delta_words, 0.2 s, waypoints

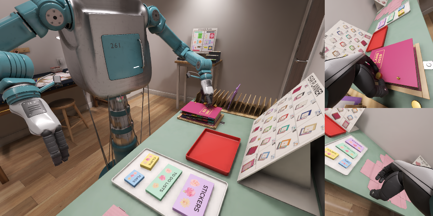R -258 264 306, 0 100 0, 73 0 -69, 33, tips 15 23 124, 21 71 125, 4 71 125. L 223 377 792, 0 100 1, -16 -1 99, 16, tips 17 -24 106, 17 -69 107, 7 -43 71. Base. Camera 427, -1 44 90, 100 2 0

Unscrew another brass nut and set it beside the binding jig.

R right 0 open 1t500500500i500500500m500500500 L right 2 up 1 cw 23 open 1t500500500i500500500m500499503 B500500500
